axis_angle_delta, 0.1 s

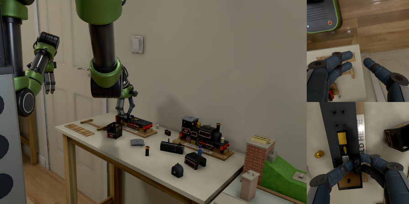R 551 177 73, -4 -8 -100, -100 0 4, 8, tips 0 -14 145, 12 12 146, -12 12 146. L 293 440 192, 0 -1 -100, 24 97 -1, 20, tips 0 19 146, 12 -18 147, -12 -18 147. Base. Camera -269 -682 452, 74 62 -25, 65 -76 4

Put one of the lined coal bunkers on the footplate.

right position: 0.0 0.0 -0.1; rotation: -0.60 0.79 0.09 0.1; gripper: 0.8; thumb: 0.0 -0.1 0.0; index: 0.0 0.1 0.0; middle: 0.0 0.1 0.0
left position: 0.0 0.0 0.0; gripper: 2.1; thumb: 0.0 0.0 0.0; index: 0.0 0.0 0.0; middle: 0.0 0.0 0.0
base: 0.0 0.0 0.0
